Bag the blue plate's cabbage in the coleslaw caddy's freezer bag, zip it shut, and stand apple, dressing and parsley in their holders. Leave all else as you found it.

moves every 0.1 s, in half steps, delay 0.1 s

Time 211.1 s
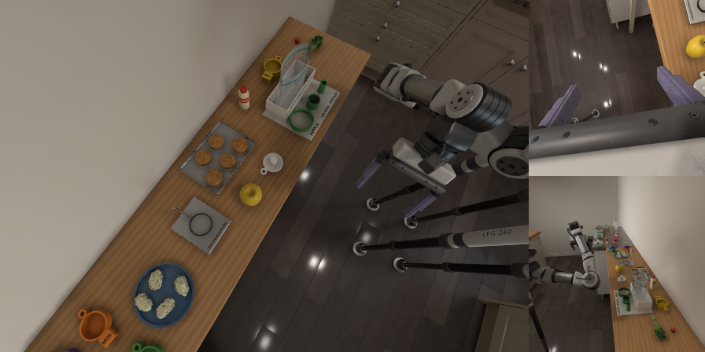C572 R573632276465580452416495554110e605647370

hold
R487498498498506501500
R464494496496516501500
R438492493492528503500
R416488490489538506500
R401486492488544509500
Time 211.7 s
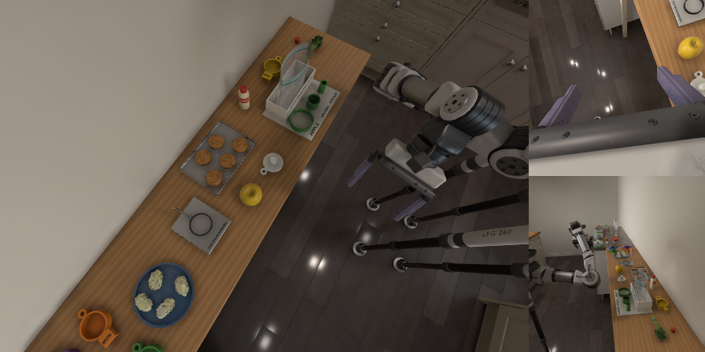C572 R564631275458578454424496564110e604646369

R395484492488548509500e475476473
R392484491491548510500e471474466
R392484491491550512500e467474461
R395484492491548512500e469470462
R400484494491548512500e468468459
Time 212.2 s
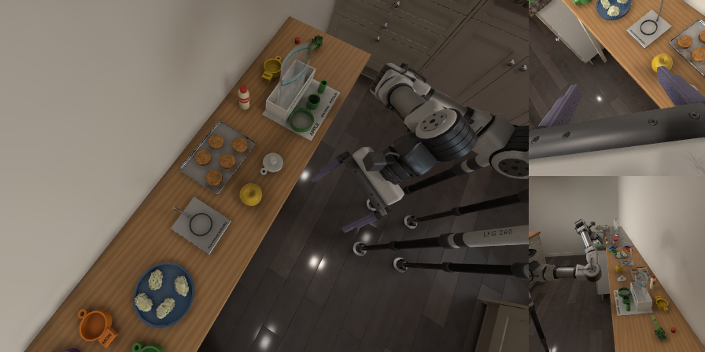C572 R538628272436571470456498590110e598640362

R413484496493540511500
R435490496495532510500
R459492498498520507500
hold
R496500499
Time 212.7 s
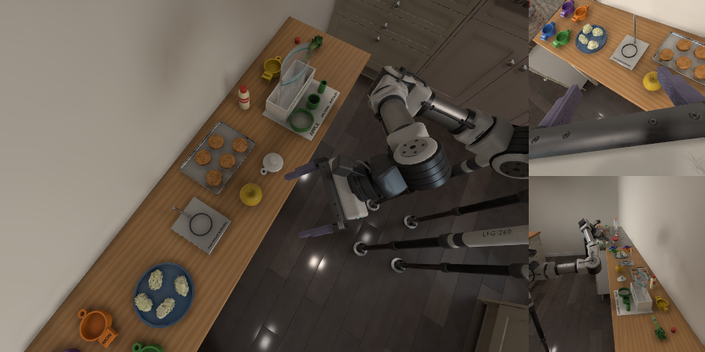C572 R521625271425565486482500598110e592634354

hold
hold
B501501500
B506504500
R500500500 B516511500
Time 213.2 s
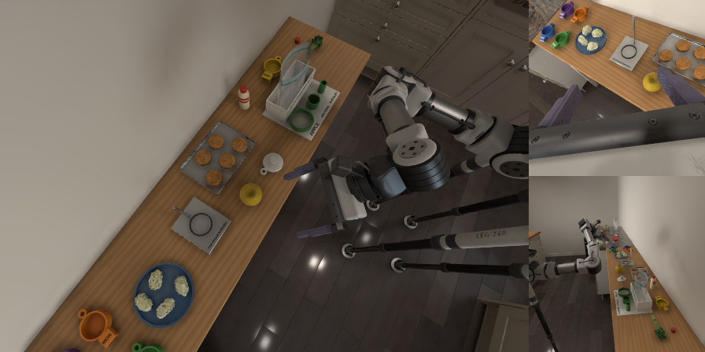C572 R521625271425564486482500598110e592633353

B527519499
B538526499
B546531499
B552535499
B556538499
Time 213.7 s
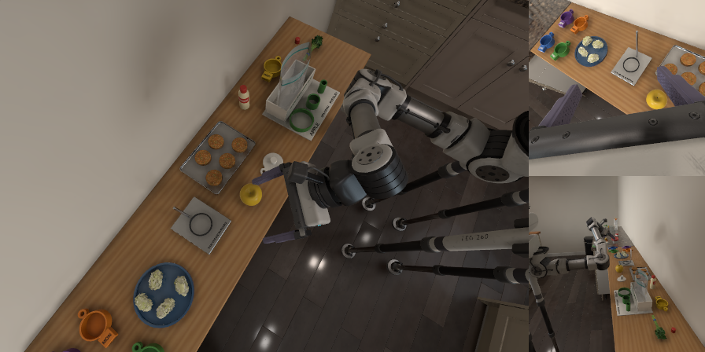C572 R501625268425564486482500598110e575633351

B558540499
B557539499
B552536499
B546532499
B539527499
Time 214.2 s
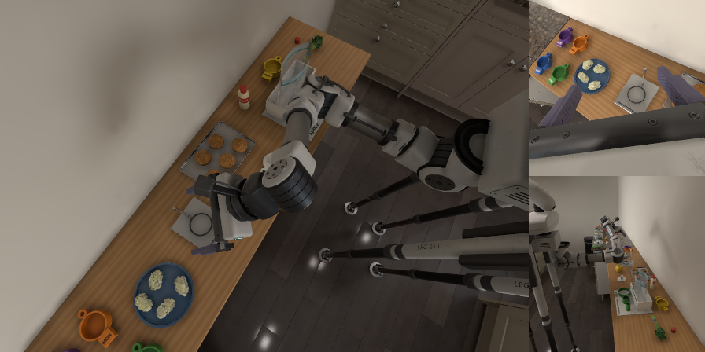C572 R468625263425565487482500598110e542633345

B530520499
B518512500
B507505500
hold
hold
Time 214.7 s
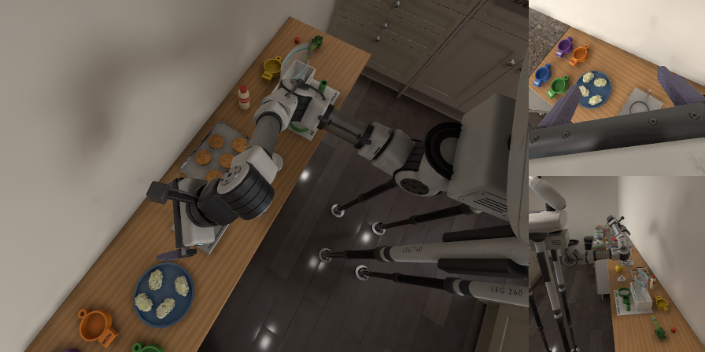C572 R455625261425564487482500598110e526633343

hold
hold
hold
hold
R496518482501502497460
R493540462501504496460
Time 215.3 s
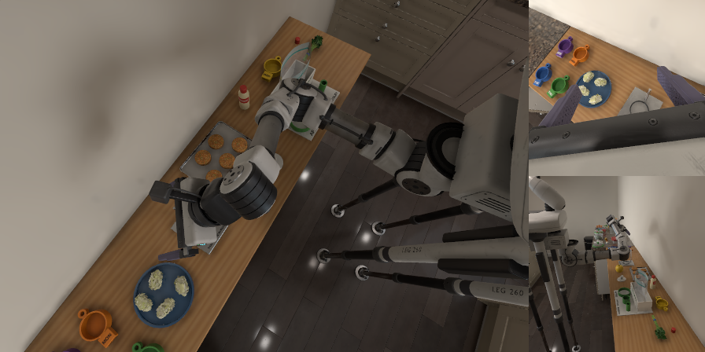C572 R456625261425564487482500598110e527633343

R488564438502506493460
R486578426501508491500
R485586418500508489460
R484588416500508489462
R482586417501508491500
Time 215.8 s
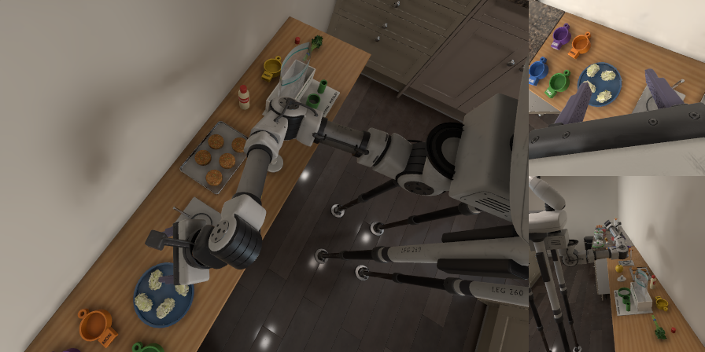C572 R452642244429570492488500599071e521637331

R485586418501508491500
R485586418501506491500
R486582422501506491500
R489568436501506491500
R492548454500504494500
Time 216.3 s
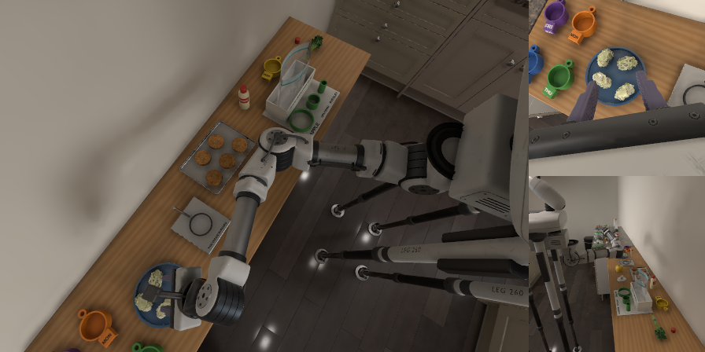C572 R449663224434575497495499600055e515642312

R495526476
hold
R500500500
R500498500500500500500
hold
R499502498500496500489
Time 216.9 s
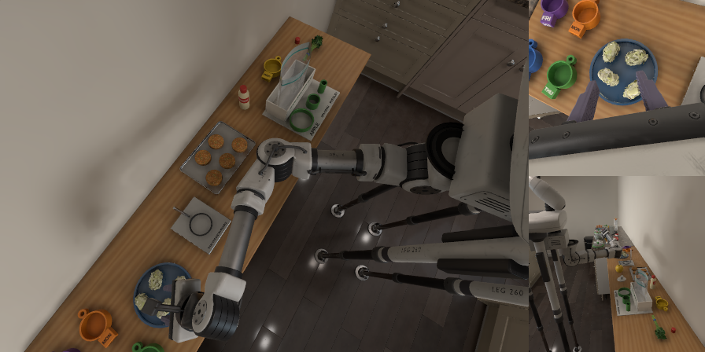C572 R448668220436577498496500600055e515644305

R497508497500486500500
R492518495500474500500
R488526491498464501500
R488530490499456503500e508530533
R490530489499452503500e511534534
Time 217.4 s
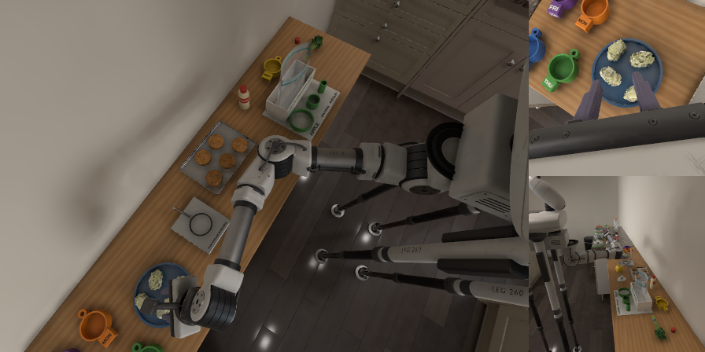C572 R446671219437577488481500598044e515647309

R490532489498452501500
R490530489498454501500
R490526491498462501500
R493518492499470503500
R496512495498480501500
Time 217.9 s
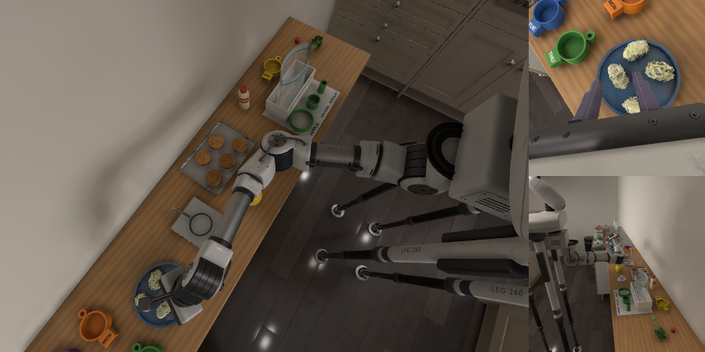C572 R444679216446576464445500583044e518653316

hold
R500502500500498500500
hold
hold
R495516498500496500500
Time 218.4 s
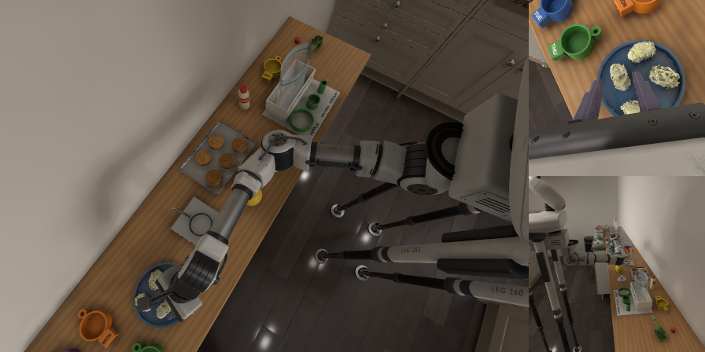C572 R443680215449575459438500578044e518655317

R489534493500492500500
R483548489500490500500
R484550487500492500497
R486546486500496500496
R487538488500498500500
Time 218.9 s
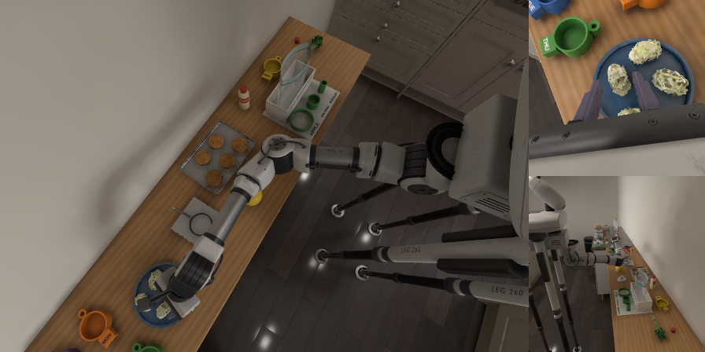C572 R441688214451576456433500575044e518658315

R488534490
R491530493500500500497
R495518493
R497506497500500500497
hold
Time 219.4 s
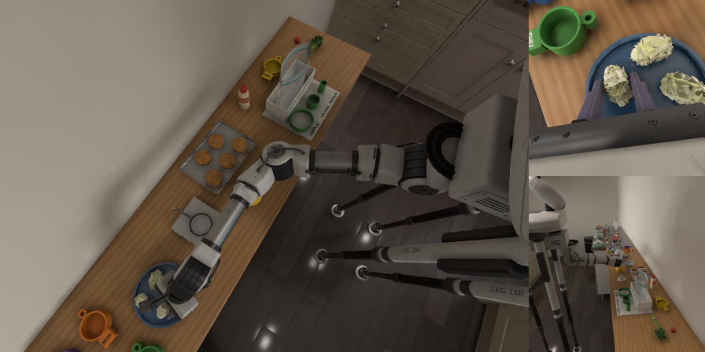C572 R438696211451576456433500574037e519661311

R501500502500500500497
hold
R500500500500500500497
hold
hold
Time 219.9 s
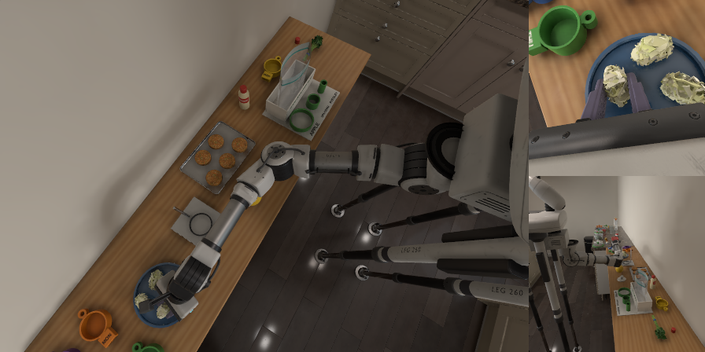C572 R438696211452576456433500574029e519661311

R500500500500500500497
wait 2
R501474504
R505446507
R513418525502504499500
R526410542503508497500
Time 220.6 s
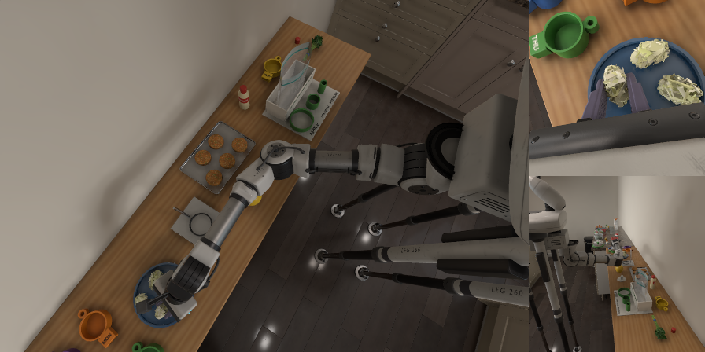C572 R438691212451576456433500574028e518659312

R536412568504514494500
R543426582505516492500
R548440595505518492500
R551448598505518492500
R552454602507520489500
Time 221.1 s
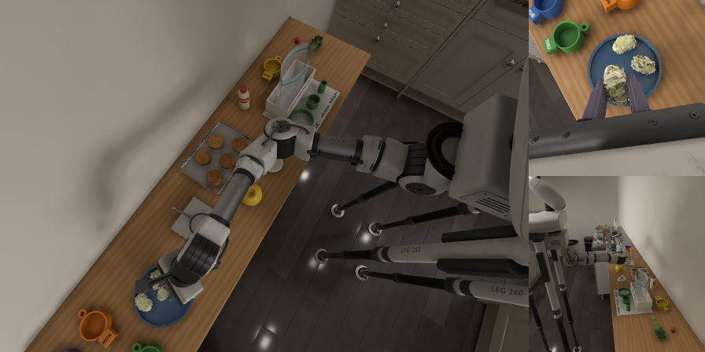C572 R447672228450579464441500581028e520649326

R552454602507520489500
R552454602507520489500e529478562
R552456602507520489500
R553458604504520488500
R553460604504520488500
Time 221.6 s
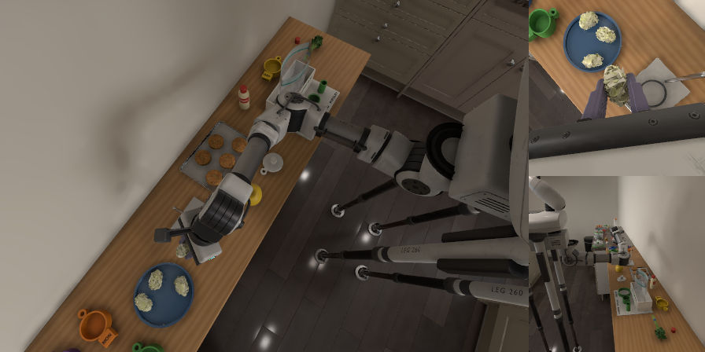C572 R460660253452585477456500590028e527644343

R554462606504520488500
R554464606504522488500
R554466606504522488500e555468563
R556468605504522488500e565450568
R556468607504520488500e581430570
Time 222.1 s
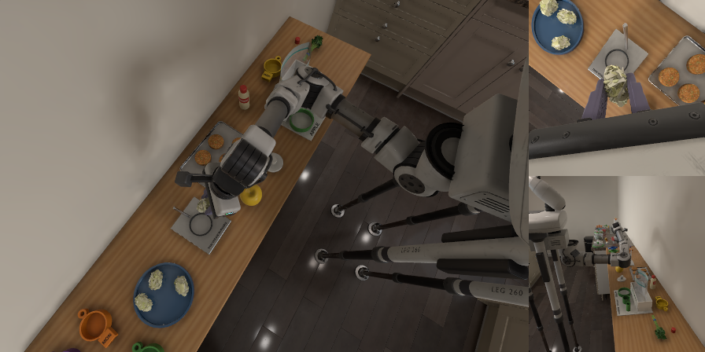C572 R473651279457589487472500596028e539638359

R558472606503520486500e586440566
R558476606502522487500e592442558
R558478606502522487500e593450551
R556480607502522487500e602444546
R558482606500520487500e597462537
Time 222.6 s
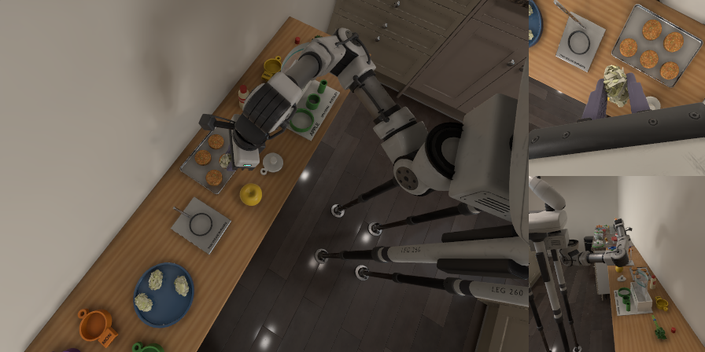C572 R487644306465594497491500600028e560623374

R556484607500520487500e601462531
R558486606500520487500e601466525
R558488606500522487500e599472519
R558490606500522487500e600464510
R558494606500522487500e594472506
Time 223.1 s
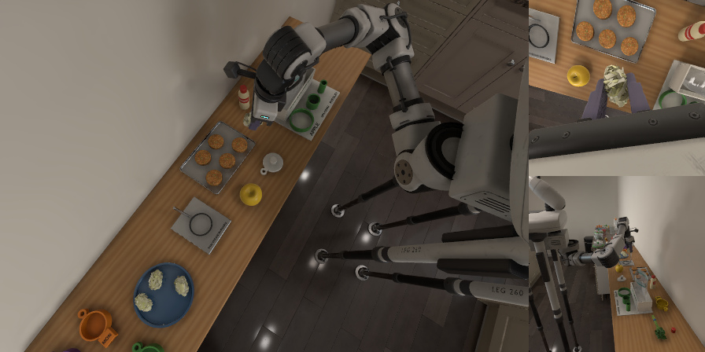C572 R501640333475597502509500600028e586614382

R558496606498522488500
R558500606498522488500e579490501
R558500606498522488500e578476493
R560502606498522488500e567480490
R560504606496522489500
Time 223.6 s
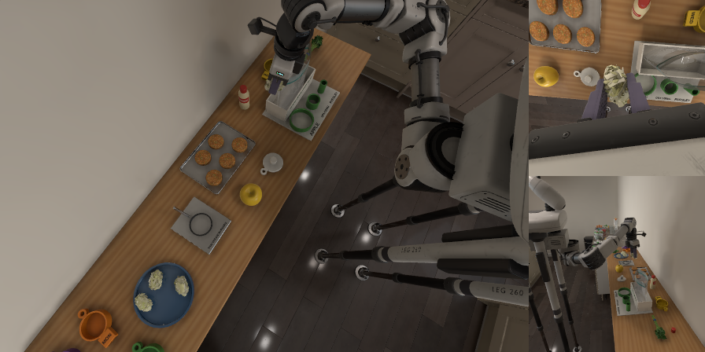C572 R515640360485599504527500596028e607609383

R558506606496520489500
R556508605496520489500e543488490
R557508603496520489500e539476486
R555508599496522489500e531478486
R547506581497518491500e519494493
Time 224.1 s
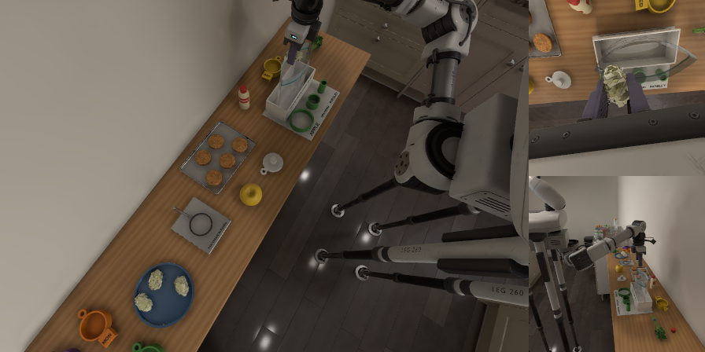C572 R530641386496600501544501590028e620607381

R533504560498512494500
R516502532499506496500
hold
hold
R499500498
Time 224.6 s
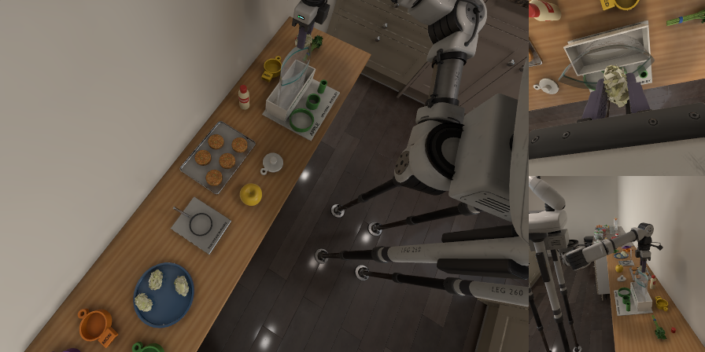C572 R537642400501600499553501585028e623607380

hold
R500514500
R500538500503500501500
R500566500
R501584502501500502500
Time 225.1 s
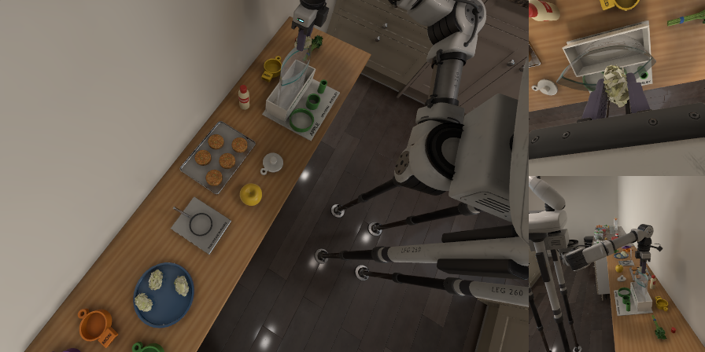C572 R537645399500600500553500585028e623608380

R501596502
R500598500
R499588498
R500572500
R500550500
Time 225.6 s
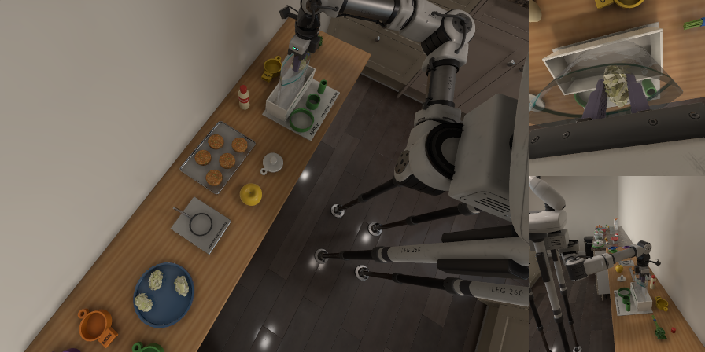C572 R537668400500600500553500585028e626619382

R500524500
hold
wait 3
R500500500500500500513
hold
hold
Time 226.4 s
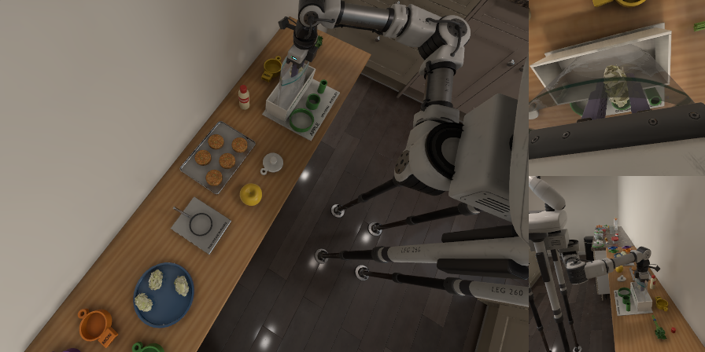C572 R537674400500600500553500585028e627622383

hold
hold
hold
hold
hold
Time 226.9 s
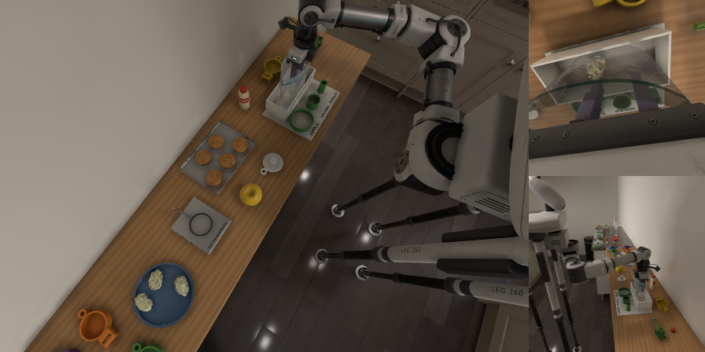C572 R537674400500600500553500585041e627622383

hold
R500474500
R500444500
R500416500
R499408498
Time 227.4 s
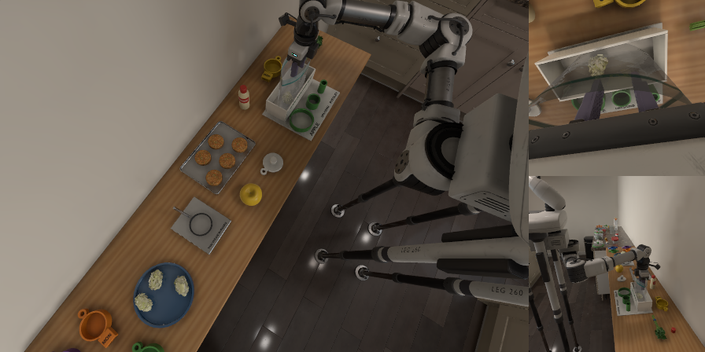C572 R537669400500600500553500585041e627620382

R495408493
R491414482501500502505
R476430453504502505500
R462448425507502506500
R451470401507502508500
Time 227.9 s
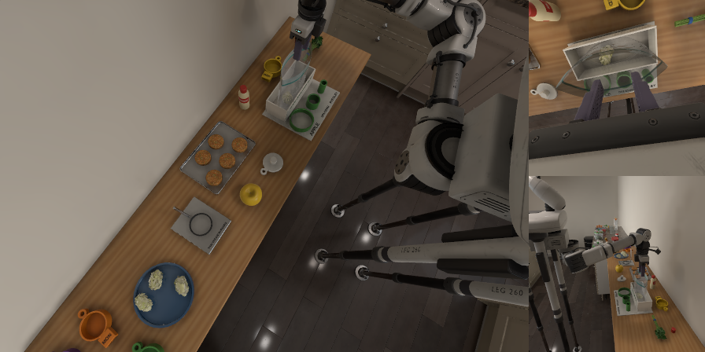C572 R535648396498600501553500585046e624609380

R448486393507502508500e470482500
R445500390508504510500
R446508392508504510500
R445512390508502510500
R447516390507502508500e431506508
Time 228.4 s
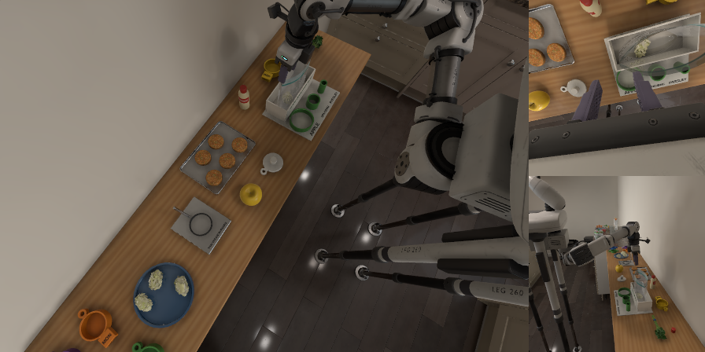C572 R522644370491599509556498583046e616603380

R446518392507502508500e421512510
R446522392506502511500e416506503
R446522394508502510500e404508499
R447522391508504510500e395508492
R446524392508504510500
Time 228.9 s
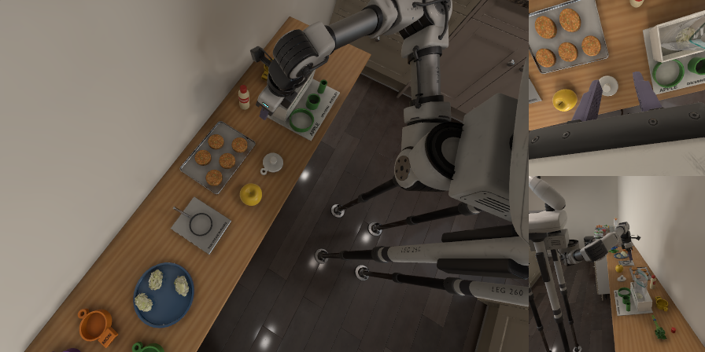C572 R509649342483597516557497582046e596603380

R446524392508502510500e389496470
R448524393507502508500e381510465
R448526393507502508500e381506454
R446528394507502508500e386490439
R448526393510502509500e391486429
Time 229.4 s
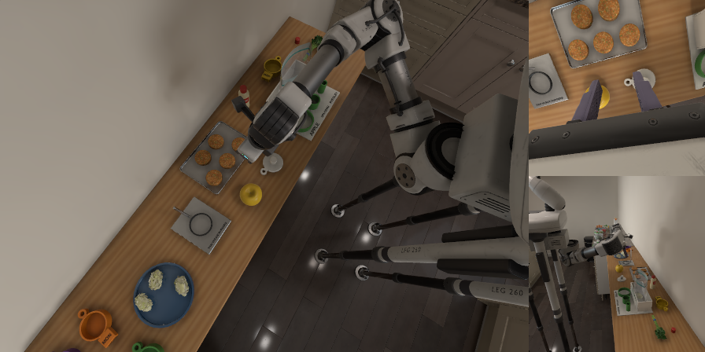C572 R496655315476594523560495580046e568603372

R448526393510502509500
R448528393508502510500
R448528393508502510500
R448528393508502510500
R448528393510502509500
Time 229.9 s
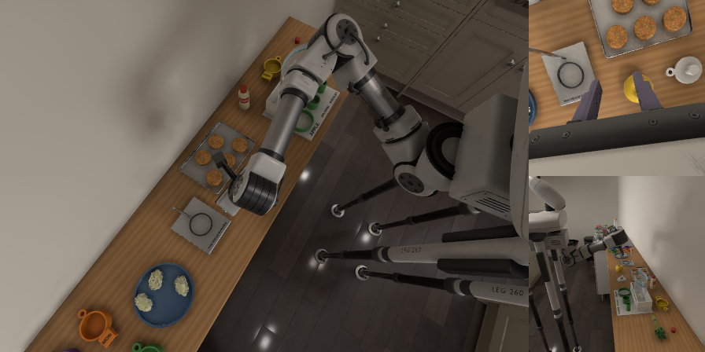C572 R483662288470590531562494578046e542601352

R448530393509502507500
R448528393507502508500
R448528393507500508500
R449528395508500510500
R448530393510502509500
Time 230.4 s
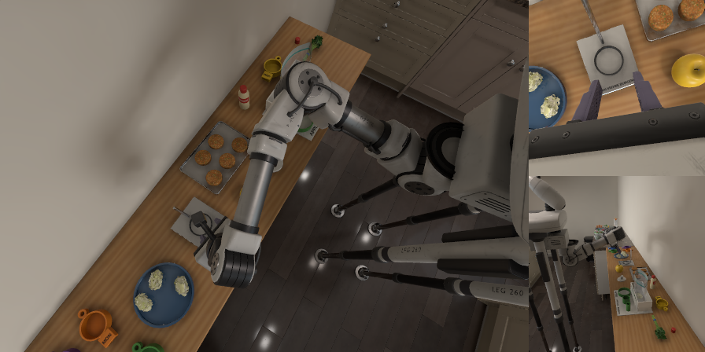C572 R470669262464585538564493577046e524604323

R448528393510502509500
R448530393509502507500e481532366
R448528398507500508500
R451526401507500508500
R460522419507500508500
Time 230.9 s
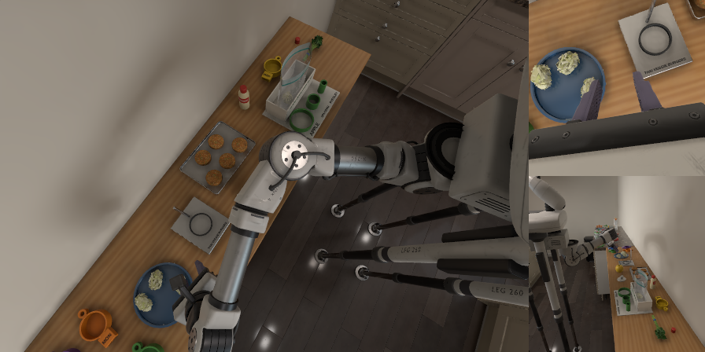C572 R458676235459579545566491575046e517613290

R470518441
R483510470503500503500
R492502490
hold
hold
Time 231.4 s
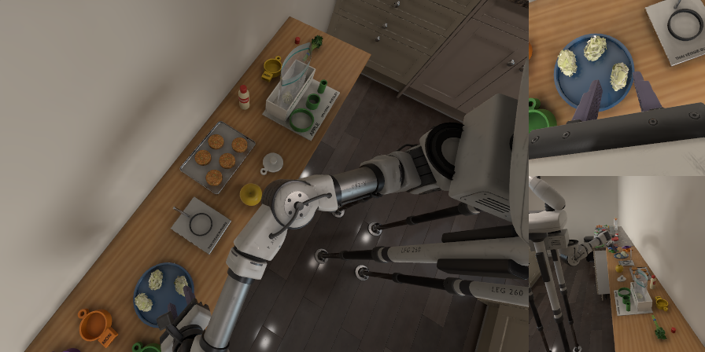C572 R452679222456576549566491574046e518620273

hold
R495518508498506501500
R488534515500510500500
R484548521500510500500
R486546520500508500497
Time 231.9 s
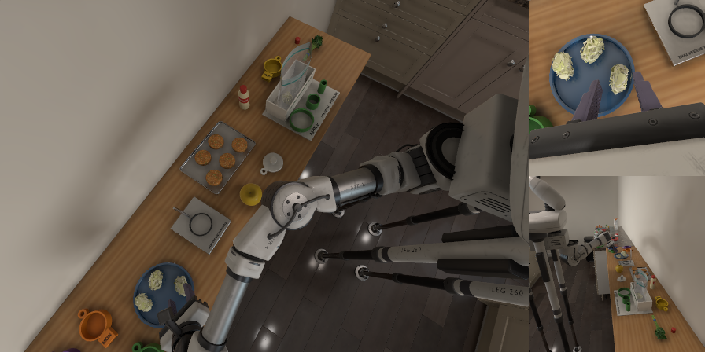C572 R450683223458576550569491571046e518622272

R488544519500504500496
R488538515500502500500
R490534512
R493528509500500500497
R496518506
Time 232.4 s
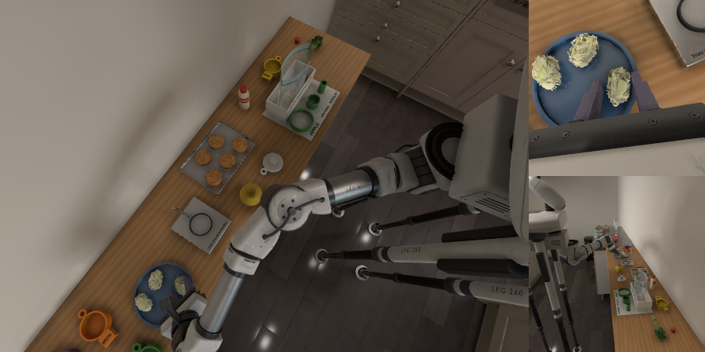C572 R447693227460576551572491569039e517628272

R499508503500500500497
hold
R498500501500500500497
hold
R500500500500500500497
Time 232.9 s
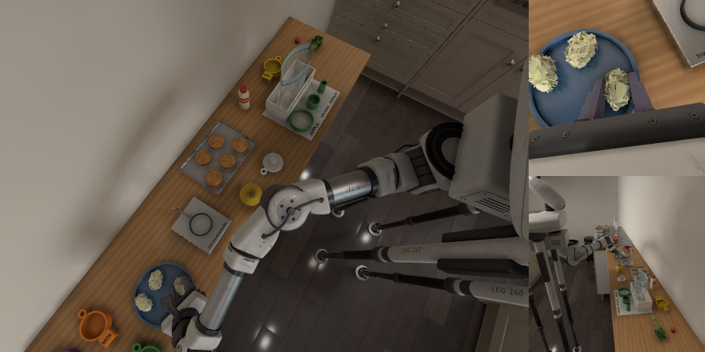C572 R447695228460576551571491569033e517629273

hold
hold
R500500500500500500497
hold
hold
R501474497
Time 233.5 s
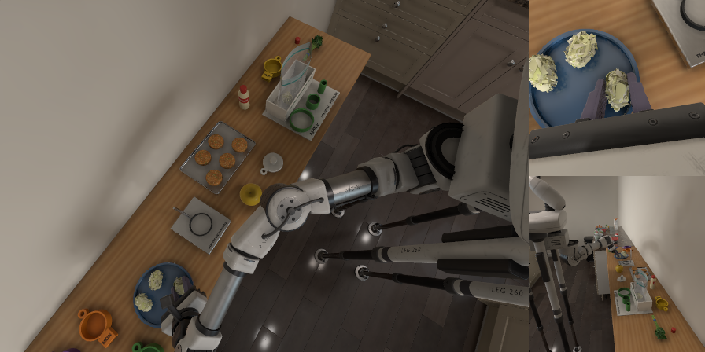C572 R447695228460576551571491569030e517629273

R504448499
R514424514497500499500
R525420533495498498500
R537428561494498496500
R547444581491498493500
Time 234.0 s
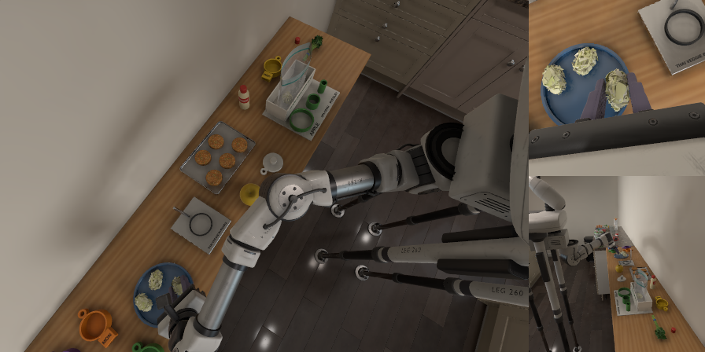C572 R449682231460577550571491570030e517621279

R550460597490498491500
R552468602490498491500
R553476604490498491500
R555478603490496491500
R555478603490496491500
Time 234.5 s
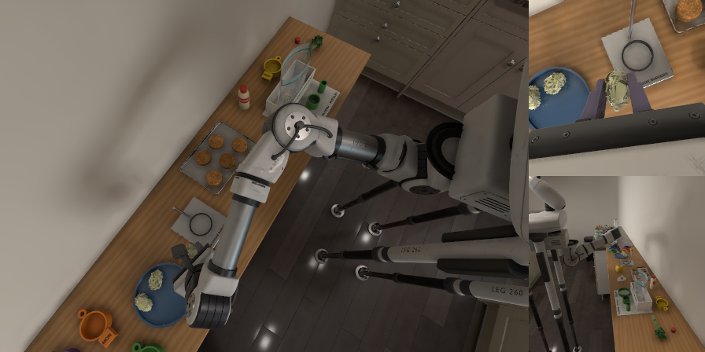C572 R461672253464583543569493572030e519607310

R555476603490498491500
R553476604490498491500e552506624
R552476602490498491500e557516622
R553478604490496491500
R553476604490496491500
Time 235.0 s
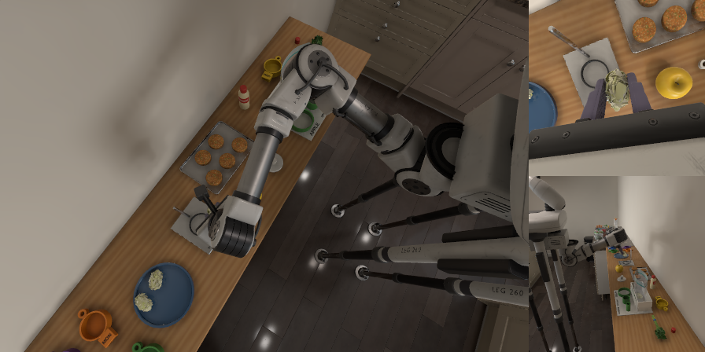C572 R474666279469588535566494575030e532605340

R553476604490496491500
R552476602490498491500
R552476602490498491500
R552476602490496491500
R554476602492496490500
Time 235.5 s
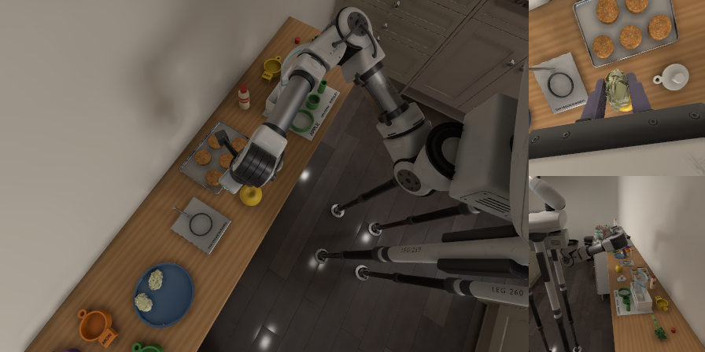C572 R487660305474593526563496577030e554604365

R554476602492496490500e603522560
R552476602492496490500
R552476602490496489500e606512540
R552474602490496491500e604502528
R554474602492498490500
